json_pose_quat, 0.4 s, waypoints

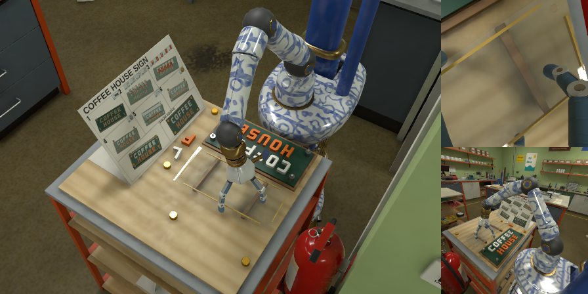R 546 82 37, -1 29 -96, 86 49 14, 142, tips 0 -95 138, 45 27 151, -78 55 136. Base. Camera 1220 398 1209, -53 -33 -79, -54 84 1
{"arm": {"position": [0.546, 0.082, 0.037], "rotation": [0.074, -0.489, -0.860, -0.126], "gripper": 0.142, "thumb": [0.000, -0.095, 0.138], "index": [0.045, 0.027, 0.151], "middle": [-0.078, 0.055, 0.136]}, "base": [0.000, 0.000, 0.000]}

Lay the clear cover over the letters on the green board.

{"arm": {"position": [0.546, 0.082, 0.044], "rotation": [0.068, -0.489, -0.861, -0.123], "gripper": 0.139, "thumb": [0.000, -0.064, 0.148], "index": [0.058, 0.033, 0.150], "middle": [-0.049, 0.019, 0.149]}}
